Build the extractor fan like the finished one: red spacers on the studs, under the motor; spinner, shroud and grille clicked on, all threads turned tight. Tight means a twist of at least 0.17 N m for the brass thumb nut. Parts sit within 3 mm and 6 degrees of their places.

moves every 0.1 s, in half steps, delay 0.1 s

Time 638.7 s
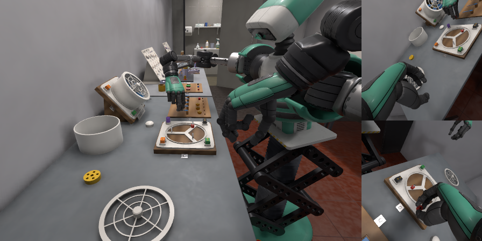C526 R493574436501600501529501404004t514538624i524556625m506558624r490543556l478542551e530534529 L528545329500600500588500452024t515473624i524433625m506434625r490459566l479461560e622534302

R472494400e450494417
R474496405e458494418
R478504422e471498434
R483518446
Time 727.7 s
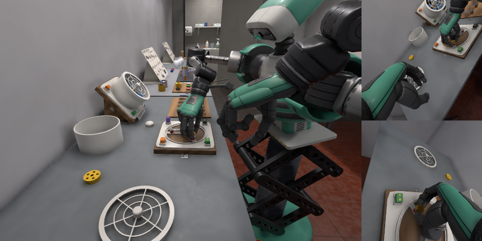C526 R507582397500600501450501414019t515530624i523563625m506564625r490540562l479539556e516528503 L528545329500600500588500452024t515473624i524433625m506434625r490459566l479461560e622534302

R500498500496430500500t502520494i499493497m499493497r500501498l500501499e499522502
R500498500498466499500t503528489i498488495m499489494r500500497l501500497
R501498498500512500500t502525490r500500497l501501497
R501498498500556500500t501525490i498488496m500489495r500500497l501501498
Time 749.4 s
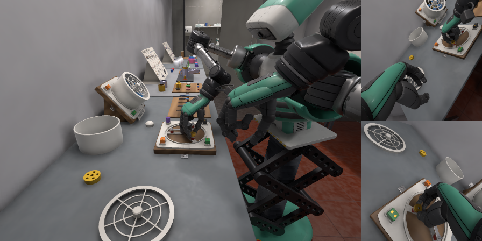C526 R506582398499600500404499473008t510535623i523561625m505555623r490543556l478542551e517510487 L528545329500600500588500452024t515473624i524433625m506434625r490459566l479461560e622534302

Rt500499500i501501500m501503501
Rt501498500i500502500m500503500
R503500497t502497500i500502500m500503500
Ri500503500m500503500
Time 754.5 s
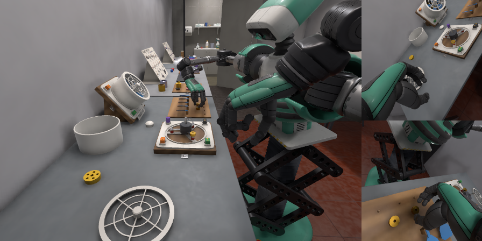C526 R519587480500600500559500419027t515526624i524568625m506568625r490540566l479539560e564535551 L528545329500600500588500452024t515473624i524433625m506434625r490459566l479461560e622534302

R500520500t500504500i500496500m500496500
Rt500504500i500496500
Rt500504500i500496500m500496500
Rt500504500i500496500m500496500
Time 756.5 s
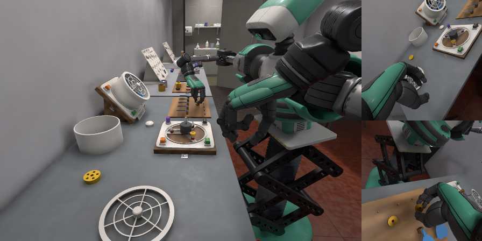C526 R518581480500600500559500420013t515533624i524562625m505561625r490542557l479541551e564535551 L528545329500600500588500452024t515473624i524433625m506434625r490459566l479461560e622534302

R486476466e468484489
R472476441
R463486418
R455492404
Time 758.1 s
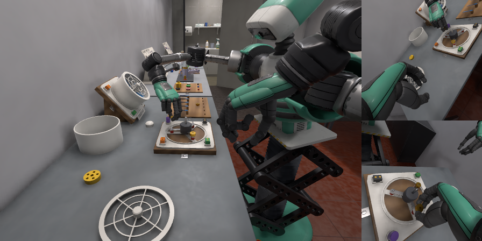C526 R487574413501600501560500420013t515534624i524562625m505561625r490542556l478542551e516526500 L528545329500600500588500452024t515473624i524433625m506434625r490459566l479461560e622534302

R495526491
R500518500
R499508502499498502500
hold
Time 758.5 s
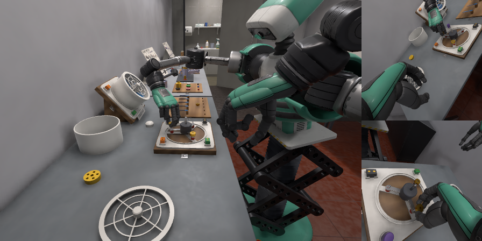C526 R486578410500600501560500420013t515533623i524562625m505561625r490543556l478542550e514529496 L528545329500600500588500452024t515473624i524433625m506434625r490459566l479461560e622534302

hold
R501502503495500496500
R502504505490500494500
hold
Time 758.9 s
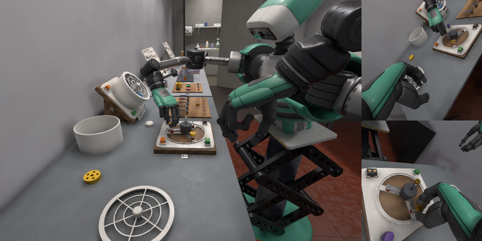C526 R486579411502600498561498420013t515533623i524562625m505561625r490543556l478542550e514530496 L528545329500600500588500452024t515473624i524433625m506434625r490459566l479461560e622534302

hold
R500498500
hold
hold
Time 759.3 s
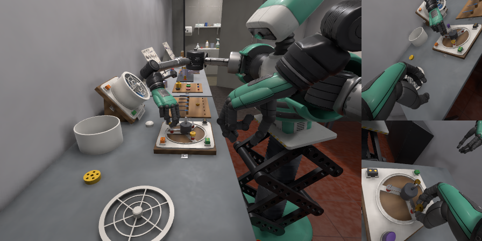C526 R486579411503600496560495420013t515533623i524562625m505561625r490543556l478542550e515531498 L528545329500600500588500452024t515473624i524433625m506434625r490459566l479461560e622534302

R500502500
hold
hold
R503500499
hold
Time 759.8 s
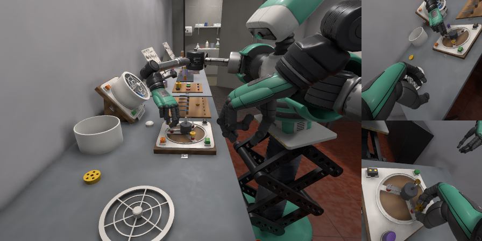C526 R486579411503600496560495420013t515533623i524562625m505561625r490543556l478542550e515531498 L528545329500600500588500452024t515473624i524433625m506434625r490459566l479461560e622534302

hold
R500504500
R500506500
R500506500
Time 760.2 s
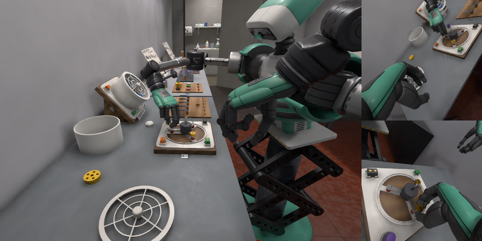C526 R486579411503600496560495420013t515533623i524562625m505561625r490543556l478542550e515531498 L528545329500600500588500452024t515473624i524433625m506434625r490459566l479461560e622534302

hold
hold
hold
R502506501t502513497m500493497
R502512501
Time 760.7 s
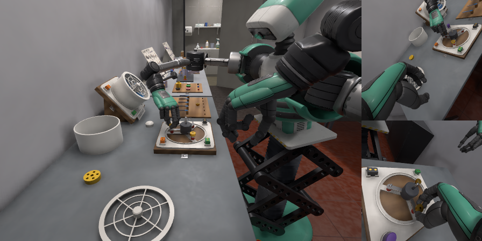C526 R486580411503600496560495420013t515533623i524562625m505561625r490543556l478542550e515532498 L528545329500600500588500452024t515473624i524433625m506434625r490459566l479461560e622534302

R500512500
R500504500
hold
hold
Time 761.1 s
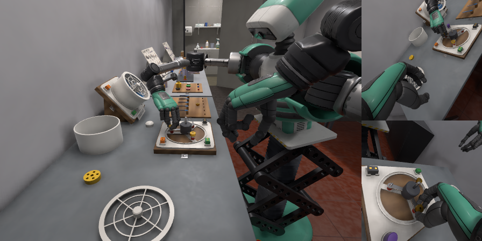C526 R486582411502600496560495420013t514533624i524561625m505560624r490543556l478542550e515533498 L528545329500600500588500452024t515473624i524433625m506434625r490459566l479461560e622534302

R502504501501550498500t503516495i499492498e514484549
R501504503501598498500t503517494
R503502503498608499500e535452584
R504502502498594499500t503515495i498491497e531430550
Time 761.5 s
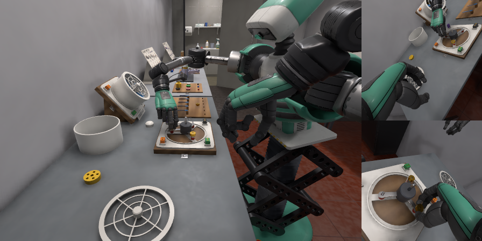C526 R486582411501600496522496403012t514534624i524561625m505561624r490543556l478542550e517529506 L528545329500600500588500452024t515473624i524433625m506434625r490459566l479461560e622534302

R503504499498584499500
R503504497498576499500
R503504499498570499500
R504504500501568498500e513442479
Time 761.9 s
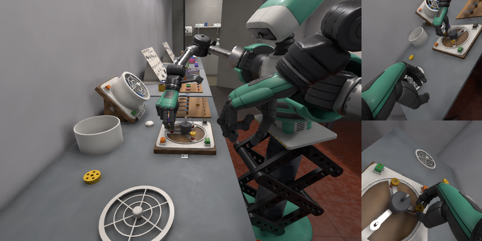C526 R487582411498600495465495406012t513533624i524561625m505561624r490543556l478542550e523515513 L528545329500600500588500452024t515473624i524433625m506434625r490459566l479461560e622534302

R504506500503570499500t505516495m500493497e500482485
R503506499501580498500e483526484
R503504499500592500500t506515495e474532470
R503504499499574502500t502507498i499496499m500496499
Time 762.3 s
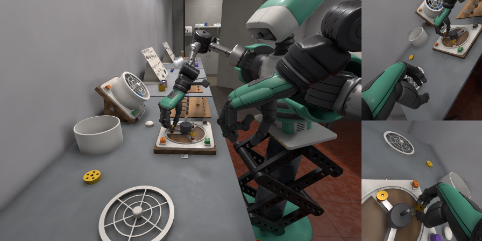C526 R487582411497600497422495437012t514534623i524561625m505561624r490543556l478542550e523510510 L528545329500600500588500452024t515473624i524433625m506434625r490459566l479461560e622534302

R501504498499538502500t499500500i500499500m500501500
R501504498t499499500i500501500
Rt500499500i500502500m500502500
Rt500498500i500502500m500502500
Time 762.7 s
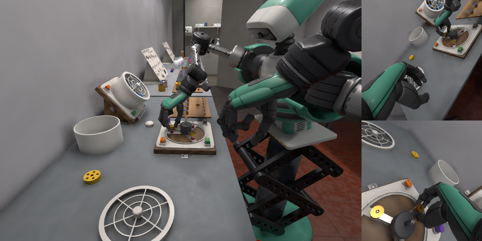C526 R487582411495600497409494459015t513532624i524562625m505562624r490543556l478542550e521512505 L528545329500600500588500452024t515473624i524433625m506434625r490459566l479461560e622534302

Ri500502500m500502500
hold
hold
R497498501502500496500
R495494502504498491500
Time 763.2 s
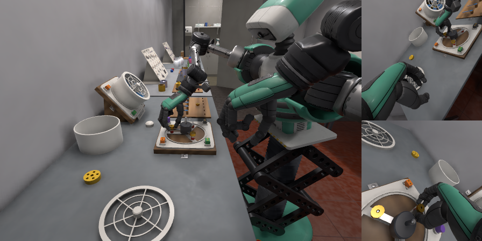C526 R487582411495600498409494458019t513530624i524564625m505565625r490543556l478542550e520512505 L528545329500600500588500452024t515473624i524433625m506434625r490459566l479461560e622534302

R494494500506476492500t501499500r500499502l500499501
R498496499503440497500t501498500m500501500r500500503l501497503e511502531
R499500502500414500500r500500503
R499498502497410501500t501499500r500500502
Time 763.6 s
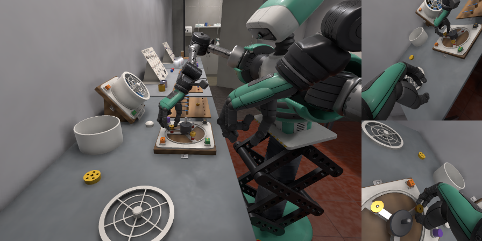C526 R486582411500600501419500442021t513529624i524565625m505565625r490543558l478540552e521512507 L528545329500600500588500452024t515473624i524433625m506434625r490459566l479461560e622534302

R497500501498416499500i499501500r500500502l500500502
R496500498497418501500m501500500r500497504l500501504e490562513
R499500497499414502500r500498504l500500504e481596499
R499500502499408502500m501501501r500500502e478610480
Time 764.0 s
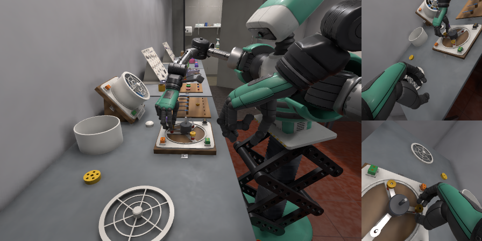C526 R486581411500600500467500406022t514528624i524565625m506565625r490542561l479539555e521520512 L528545329500600500588500452024t515473624i524433625m506434625r490459566l479461560e622534302

R498500504500400500500t501503501i500496501m500497501r500500503l500500503
R499500502500388500500i500496500m500496500
R503498499499396502500t501504500i500498500m500496500
R503500499497438501500t501504499i499497499m500499499
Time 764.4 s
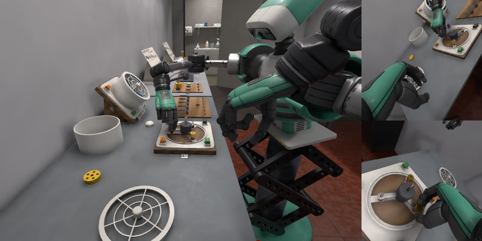C526 R486581411500600500537500407019t515530625i524565626m506564625r490541565l478539559e516537503 L528545329500600500588500452024t515473624i524433625m506434625r490459566l479461560e622534302

R502500501500498500500t501511496i499495498m500496498r500500497l501500497
R501500503502562501500t500513496i499494498m500495498e513486553
R499500502502600501500t500513496i499494498m500494498
R500500500500608500500t502515495i499493498m499492497r500500497l501500498e526456573
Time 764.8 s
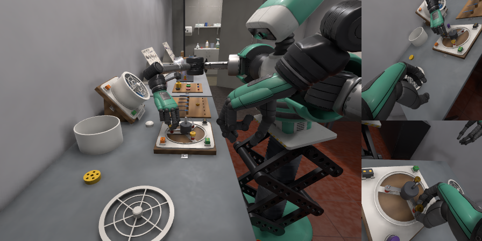C526 R486582411500600500544500410014t515533624i523562625m506563625r491541563l479539557e516538502 L528545329500600500588500452024t515473624i524433625m506434625r490459566l479461560e622534302

R500500500498602499500t503519493i499490497m499490495l500500498
R500500500498596499500t503521491i498489496m499489495r499500497l500500498
R501500498498592499500t503520492m500491496r499500497l500500498
R501500498501590498500t502516494i498492497m500493497r500500498e500478494
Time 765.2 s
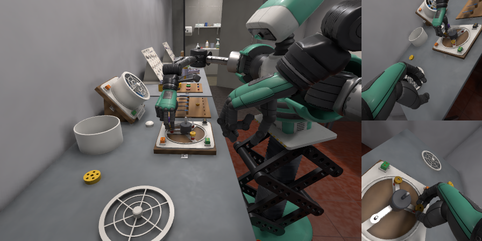C526 R486582411500600500473500404012t515534623i524561625m506561624r490540560l479539555e520529513 L528545329500600500588500452024t515473624i524433625m506434625r490459566l479461560e622534302

R499500497501598498500t501506498i500497499m500498499r501500500l501500500e488522478
R498498499500606500500t500499500i501500500m500501500r501500502l500500501e478538459
R498498499499582502500i500501500m500501500
R497498501t501499500i500502500m500502500l500500501
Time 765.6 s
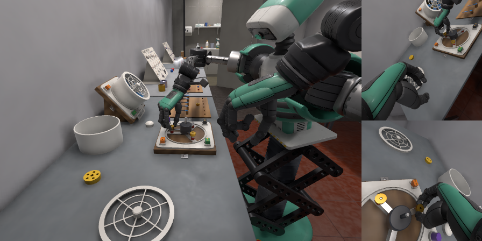C526 R487582411500600500418500443014t514532623i524562625m506562624r491540560l479539554e519530510 L528545329500600500588500452024t515473624i524433625m506434625r490459566l479461560e622534302

R497500501500480500500t501500500i500502500
R499500502501428498500i500502500
R499500502500402500500i500501500
R497500501499398502500
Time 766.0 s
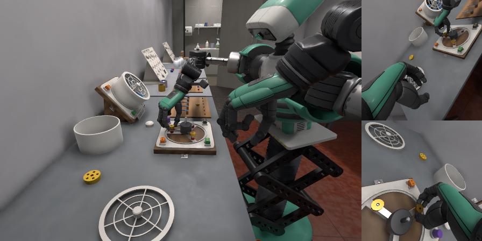C526 R486581411500600500421500438018t515530624i524564625m506564624r491540561l479539555e519532511 L528545329500600500588500452024t515473624i524433625m506434625r490459566l479461560e622534302

R498502499499402502500e502518505
R498500499498402499500
R498498499498400499500e486540466
R500498500498396499500t500502501i500497501m501498501r499500505l500500505
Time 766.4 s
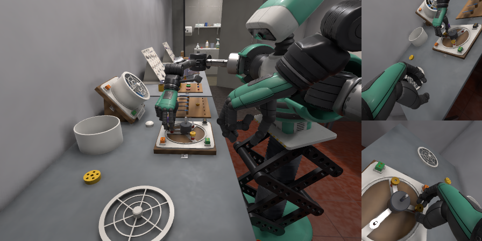C526 R486582411500600501480501402018t515531624i524565625m506564624r491540561l479539555e520536513 L528545329500600500588500452024t515473624i524433625m506434625r490459566l479461560e622534302

R503498499499388502500t500498501m501497501
R503498499499398502500t500501500i499500500m500501500l500500503
R503500499498438499500t501512496i498495498m500496498r500500499l500500499
R502500501500496500500t502520493i498492496m500493496r500500497l501500497
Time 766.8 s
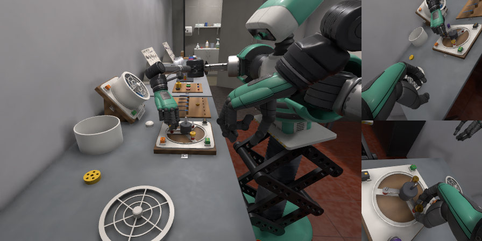C526 R486581411500600500552500415017t515530624i524563626m506563625r490540565l479539560e515543499 L528545329500600500588500452024t515473624i524433625m506434625r490459566l479461560e622535302

R499500502502562501500t502523491i499491496m500491496
R499500502502602501500t503524490i499490496m499490495r500500497l501501497
R500500500500612500500m499490496r500500497e526478578
R501500498498608499500t503523491i498488497m499489496l500500498
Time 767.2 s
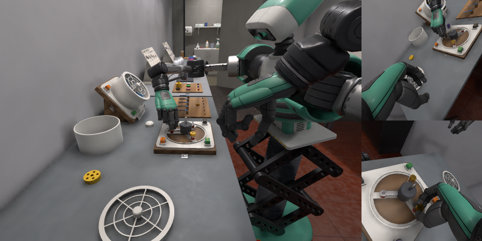C526 R486582411500600501525501403012t515535623i524562624m506562624r490540562l479540556e517543505 L528545329500600500588500452024t515473624i524433625m506434625r490459566l479461560e622535302

R501500498498604499500i498488496r500500497l500500498
R501500498498600499500e505498513
R499500497501604498500t502522491i498490496m500491496r500501497l500501498e495540485
R499498497501614498500t502520492i498491497m500492496l500501498e485546457
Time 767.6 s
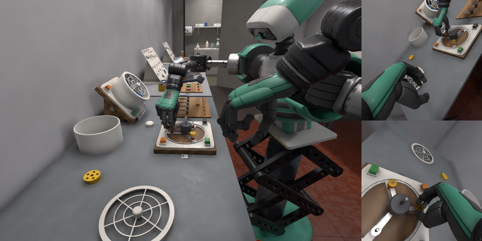C526 R487582411500600500453500412012t515534623i524561624m505561624r490540559l479540554e520538514 L528545329500600500588500452024t515473624i524433625m506434625r490459566l479461560e622534302

R496496498500602500500t503519493i498492497m501493497
R496498498499558502500r499501499l500501499
Rl500501499
Rt503519493i499493498m500494497r500502499
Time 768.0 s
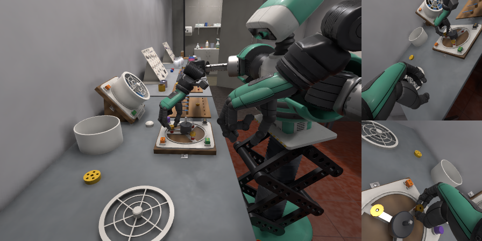C526 R487581411500600499410499457013t515533624i524561624m506561624r490541557l478541552e518544507 L528545329500600500588500452024t515473624i524433625m506434625r490459566l479461560e622534302

R496498500503502499500
hold
Rt502518494i498493498
Rt501510497i499496499m500497499
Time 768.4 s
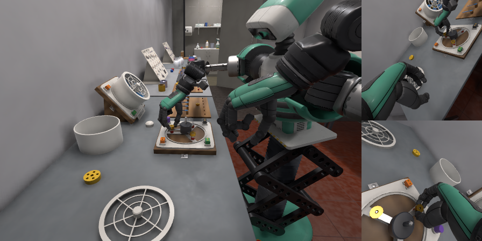C526 R487581411499600500409499458013t515533624i524561624m506561624r490543556l478542551e518544506 L528545329500600500588500452024t515473624i524433625m506434625r490459566l479461560e622534302

Rt500501500i500499500m500499500
Rt500499500i500501500m500501500
Ri500502500m500502500
Rt500500499i500503500m500503500
R500500500t500500499
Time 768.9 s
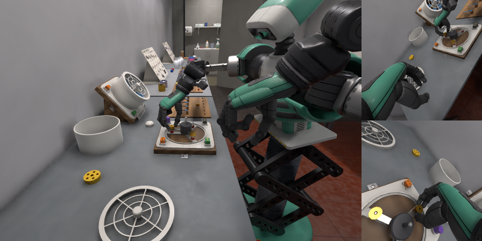C526 R486581411499600500409499459018t515530624i524563625m506562624r490543556l478542551e517544506 L528545329500600500588500452024t515473624i524433625m506434625r490459566l479461560e622534302

Ri500501500m500501500
Ri500499500
R500500500500478500500
R501502503500434500500
R501502503500400500500t500501500e520496547
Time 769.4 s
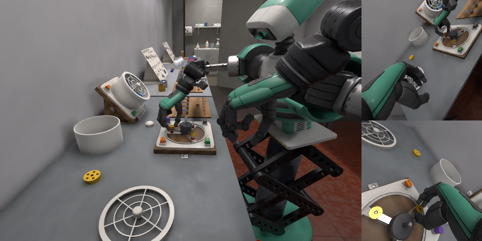C526 R486581410500600500411500454020t515529623i524563625m506564624r490543556l478542551e518544507 L528545329500600500588500452024t515473624i524433625m506434625r490459566l479461560e622534302

R498500504498390499500
R497500501497392501500
R498500499497394501500
R501500498498392499500t500499501i499501500m500501501r500499502l500499502
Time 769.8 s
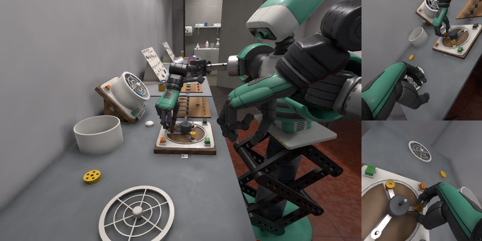C526 R486582411500600501465501406019t515530623i524564625m506564624r490543556l478542551e520545513 L528545329500600500588500452024t515473624i524433625m506434625r490459566l479461560e622534302

R500498500500388500500t500500501m500500501r500497510l501497509e476510436
R500500500499382502500t501509498i499496499m500496499r500498508l501498507
R501498498497406501500t502520493i499489497m499490496r499500503l501499502
R503500499498452499500t503526490i498485496m499488495r500500497l500500497
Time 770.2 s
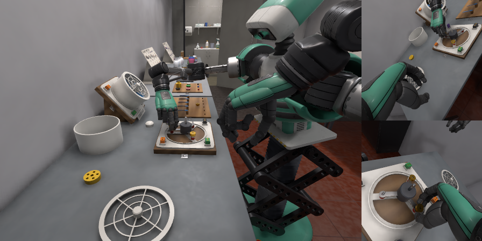C526 R486582411500600500542500409018t515531624i523565625m506564625r491540564l479539558e516547500 L528545329500600500588500452024t515473624i524433625m506434625r490459566l479461560e622534302

R502498501500518500500i498488496r500500497
R502500501502578501500i498488496m500490496r500500497l501501498e518494568
R502500501502610501500t502520492i498490497m500492497r500500497l501501498
R500500500500614500500t501516495i499492498m500494498l501501498
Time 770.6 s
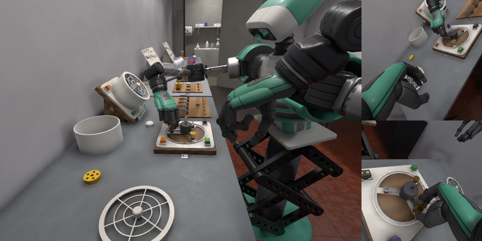C526 R486582411500600500539500408012t515534623i524561625m506561624r490540561l479539555e516547501 L528545329500600500588500452024t515473624i524433625m506434625r490459566l479461560e622534302

R500500500498610499500t502517494i498491497m500493497r500501497l500500498
R501500498498606499500i498490497m500492497l500501498e512500529
R501500498500604500500t502514495i499492497m500494497e503534497
R498498499500610500500t501506498i500497499m500498499r500500501l500500501
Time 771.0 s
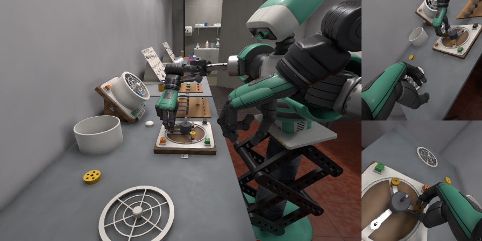C526 R487582411500600500462500407013t515534623i524562625m506561624r490541557l479540552e521545513 L528545329500600500588500452024t515473624i524433625m506434625r490459566l479461560e622534302

R498498499500614500500t500499500i500501500m500501500r500499501
R498496499500582500500t500499500i500502500m500501500r500499501
R498498499500534500500t500499500i500502500m500502500
R497500501502470501500t501499500i500503500m500503500
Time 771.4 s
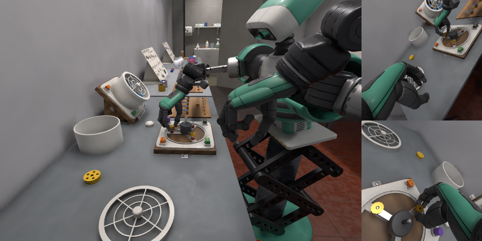C526 R486581411500600499411499455017t514531624i524563625m506562624r491540558l479540553e518549506 L528545329500600500588500452024t515473624i524433625m506434625r490459566l479461560e622534302

R499502502502418501500i500502500m500502500
R499502502500392500500e516498539
R499502502498388499500
R497500501497388501500t500499500r500500501
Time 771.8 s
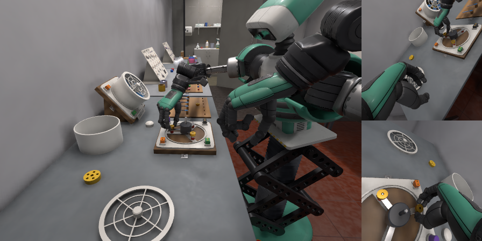C526 R486582411500600501438501421020t515530624i524565625m506565624r491540558l479540553e520549511 L528545329500600500588500452024t515473624i524433625m506434625r490459566l479461560e622534302

R498500499497388501500r500500502l501499502
R499498497498384499500t500503501i499497501m500498501r500500508l500499507
R501498498500380500500i499496501m500497501l500499506
R503498499497392501500t500501500i499500500m500501500e475490418
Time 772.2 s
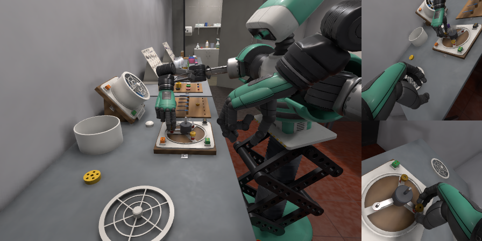C526 R486582411500600501514500401020t515530624i524565625m506564625r491540561l479539556e519551506 L528545329500600500588500452024t515473624i524433625m506434625r490459566l479461560e622534302

R503498499497434501500t501509497i499495498m500496498r499500500l501500500
R502498501500492500500t501518494i499491497m500492497r500500497l501500497
R499500502502556501500t502522491i499489496m500490496r500500497
R499500502500600500500t502525490i499489496m500490496r500500497
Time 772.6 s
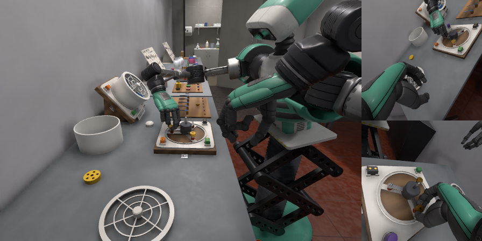C526 R486582411500600500557500418014t515533624i523562625m506562624r490540565l479539558e515550496 L528545329500600500588500452024t515473624i524433625m506434625r490459566l479461560e622534302

R500498500500614500500t503522492i498490497r500500497l500500498
R500498500498612499500i498489497m499489496l500500498
R500500500500608500500t502520493i498490497m499490496r500500497l500500498
R501500498501608498500t502516494i498492497m499492497e508520508
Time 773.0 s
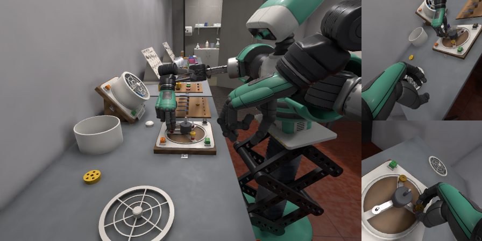C526 R486582411500600500487500401012t516534624i524561625m506561624r490540561l479539555e520550510 L528545329500600500588500452024t515473624i524433625m506434625r490459566l479461560e622534302

R499498497501614498500t500508498i499496499m500497499r500500499e498532478
R498498499498620499500t500500499i500501500m501500500r500500501l500500501
R498496499499594502500t500499500m501501500
R497498501500546500500t500499500i500502500m500502500
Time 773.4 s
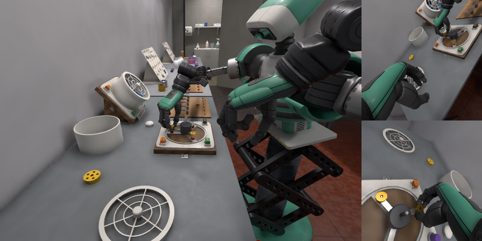C526 R487582411500600500420500440014t515533624i524562625m506562625r491540560l479539554e520553508 L528545329500600500588500452024t515473624i524433625m506434625r490459566l479461560e622534302

R497500501503482499500t500499500i500502500m500503500
R499502502503422499500i500503500m500503500
R499502502500390500500t500499499i500501500m500501500
R499500502497384501500e508490527
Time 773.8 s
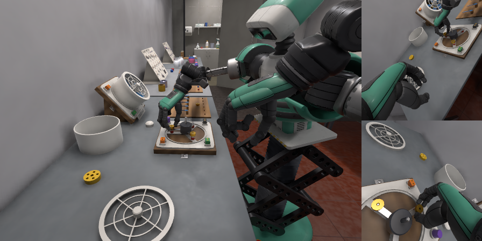C526 R486582411500600501422501437020t515530624i524565625m506565625r491540561l479539555e520553508 L528545329500600500588500452024t515473624i524433625m506434625r490459566l479461560e622534302

R498500499497384501500r500500501
R498498499497386501500t500498501i500501500m500501500r500500502l500500502
R498498499498384499500t500501501i499500500m500497501r499500505l500500504
R500500500498380499500t500503501
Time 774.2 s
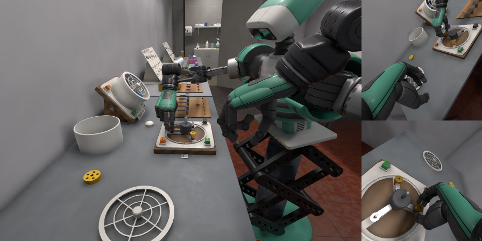C526 R486582411500600501493501400021t515529624i524565625m506565625r491540562l479539556e520553508 L528545329500600500588500452024t515473624i524433625m506434625r490459566l479461560e622534302

R503498499498390499500t500501500i500499500m500499500
R503498499497434501500t501508498i500494499m500497498r500501500l501500500
R502498501499492502500t502517494i499490497m500493496r500500497l501500497e497492497
R499500502502556501500t502525490i498488496m499489495e511500552
